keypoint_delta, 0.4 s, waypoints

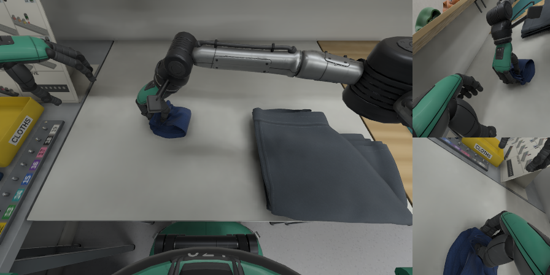R -132 389 289, 8 100 -3, -96 9 27, 6, tips 16 41 121, 20 63 125, 4 62 124, -13 60 122, -27 61 110. L -299 264 283, 16 98 13, -73 21 -65, 73, tips 15 -3 124, 21 -91 125, 4 -91 125, -13 -92 122, -27 -93 108. Base. Head 0 48. Camera 1209, 0 86 50, 100 0 0

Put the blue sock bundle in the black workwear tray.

R500499501494500500505499497t504530484i500479492m500488497r501496499l500497500 L500500501496502496503500502t500500500i500500500m500500500r500501500l500500500 B500500500 E500500
